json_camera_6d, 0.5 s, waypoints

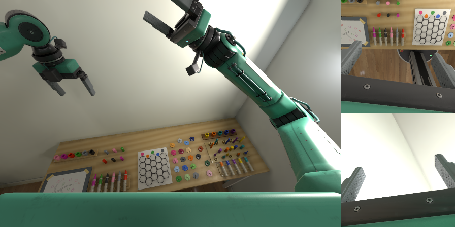R -38 -245 268, -86 -30 -41, 36 22 -91, 110. L -366 -84 468, 0 65 76, 100 0 0, 110. Base. Head 0 49. Camera 901, 0 -65 -76
{"right": {"position": [-0.038, -0.245, 0.268], "rotation": [-0.362, 0.929, 0.081, 0.359, 0.219, -0.907], "gripper": 0.110}, "left": {"position": [-0.366, -0.084, 0.468], "rotation": [-0.002, -0.760, 0.650, 1.000, -0.003, 0.000], "gripper": 0.110}, "base": [0.000, 0.000, 0.000], "head": [-0.002, 0.861]}

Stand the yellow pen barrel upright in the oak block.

{"right": {"position": [0.028, -0.282, 0.402], "rotation": [-0.416, 0.311, -0.855, 0.615, -0.596, -0.516], "gripper": 0.110}, "left": {"position": [-0.366, -0.084, 0.468], "rotation": [-0.002, -0.760, 0.650, 1.000, -0.002, 0.002], "gripper": 0.110}, "base": [0.000, 0.000, 0.000], "head": [-0.001, 0.861]}
